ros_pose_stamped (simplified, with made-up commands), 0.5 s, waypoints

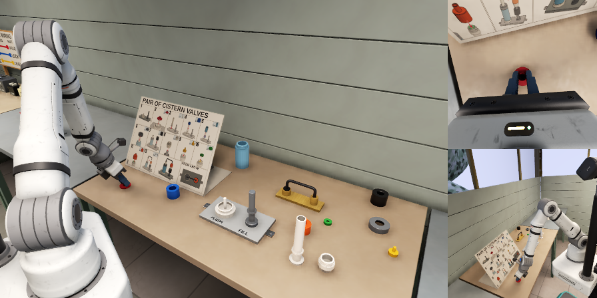R 304 423 22, 39 11 -91, 26 -96 0, 16. Base. Camera 109 -597 679, 47 74 -48, 84 -55 -3
pose: {position: {x: 0.3040, y: 0.4233, z: 0.0221}, orientation: {x: -0.969, y: -0.130, z: -0.207, w: 0.030}}
gripper: {position: 0.0161}
base: {forward: 0.0000, left: 0.0000, turn_left: 0.000}

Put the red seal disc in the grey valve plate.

pose: {position: {x: 0.3460, y: 0.3597, z: 0.0821}, orientation: {x: -0.977, y: -0.041, z: -0.209, w: 0.012}}
gripper: {position: 0.0141}
